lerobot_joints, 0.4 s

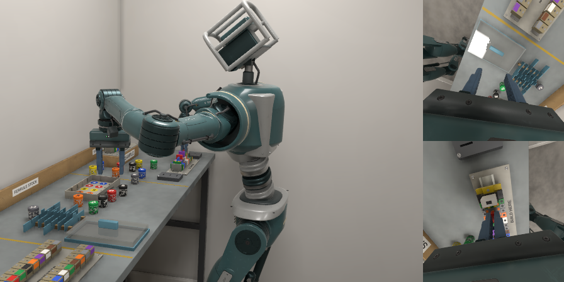R joints 96 71 -110 98 -89 76 -73, 436 -401 957, 0 1 -100, -99 -17 0, 6. L joints 125 87 -114 125 -82 98 -26, 327 370 1080, -1 0 -100, 90 43 -1, 50. Torso joints 455. Base. Camera -358 1384 1457, 34 -91 -23, -93 -35 4
{"right_j1.pos": 96.3, "right_j2.pos": 71.3, "right_j3.pos": -109.6, "right_j4.pos": 98.4, "right_j5.pos": -89.4, "right_j6.pos": 76.0, "right_j7.pos": -72.9, "right_grip.pos": 5, "left_j1.pos": 125.3, "left_j2.pos": 86.9, "left_j3.pos": -114.4, "left_j4.pos": 124.9, "left_j5.pos": -82.0, "left_j6.pos": 98.5, "left_j7.pos": -26.3, "left_grip.pos": 45, "t1.pos": 455.5, "forward.pos": 0.0, "left.pos": 0.0, "turn_left.pos": 0.0}

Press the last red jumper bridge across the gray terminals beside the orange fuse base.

{"right_j1.pos": 95.0, "right_j2.pos": 71.0, "right_j3.pos": -110.0, "right_j4.pos": 98.0, "right_j5.pos": -89.9, "right_j6.pos": 74.5, "right_j7.pos": -72.9, "right_grip.pos": 0, "left_j1.pos": 125.3, "left_j2.pos": 86.9, "left_j3.pos": -114.4, "left_j4.pos": 124.9, "left_j5.pos": -82.0, "left_j6.pos": 98.5, "left_j7.pos": -26.3, "left_grip.pos": 45, "t1.pos": 455.5, "forward.pos": -0.1, "left.pos": -0.1, "turn_left.pos": 0.0}
